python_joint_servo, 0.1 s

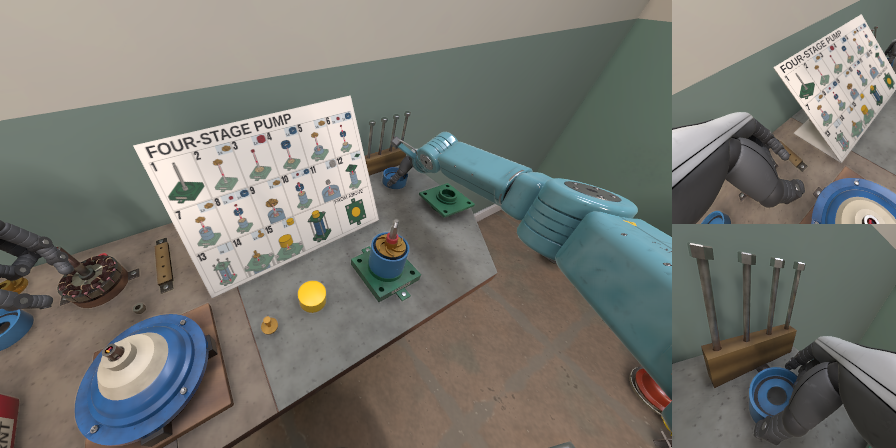R joints 83 30 -77 43 52 -39 79, 780 -324 30, 34 37 -86, 74 -67 0, 53, tips 15 4 125, 15 101 125, 6 43 74. L joints 19 134 -19 136 112 -14 40, 419 300 202, 0 -34 -94, -100 0 0, 19, tips 15 -23 124, 15 -70 125, 7 -43 74. Torso joints 226. Base. Camera 181 -16 481, 68 -14 -72, -20 -98 0
right.servo_j([1.449, 0.523, -1.348, 0.752, 0.907, -0.679, 1.370])
right.gripper.move(0.053)
right.move_thumb(0.015, 0.004, 0.125)
right.move_index(0.015, 0.101, 0.125)
right.move_middle(0.006, 0.043, 0.074)
left.servo_j([0.335, 2.333, -0.331, 2.382, 1.954, -0.244, 0.693])
left.gripper.move(0.019)
left.move_thumb(0.015, -0.023, 0.124)
left.move_index(0.015, -0.070, 0.125)
left.move_middle(0.007, -0.043, 0.074)
torso.move(0.226)
base.move(0.000, 0.000, 0.000)

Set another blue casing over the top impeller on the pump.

right.gripper.move(0.051)
right.move_thumb(0.015, 0.007, 0.125)
right.move_index(0.015, 0.102, 0.125)
left.move_thumb(0.014, -0.022, 0.124)
